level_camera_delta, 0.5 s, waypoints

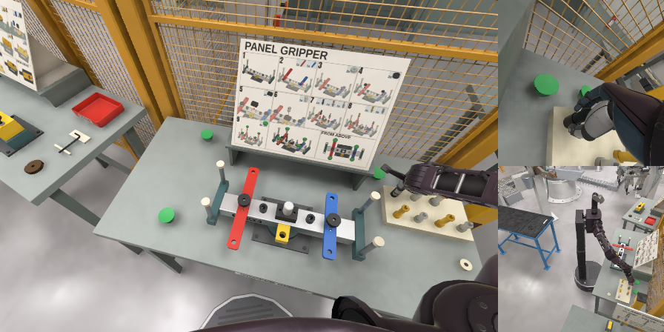R 475 641 358, -1 100 0, 75 1 66, 23, tips 13 20 104, 20 55 106, 5 56 105, -8 34 55, -18 32 50. Base. Head -8 55. Camera 691, 0 82 57, 100 0 0

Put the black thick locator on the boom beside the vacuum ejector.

R500507500500500500480t501506499i500493499m500495500r500500500l500500500 B500500500 E501500
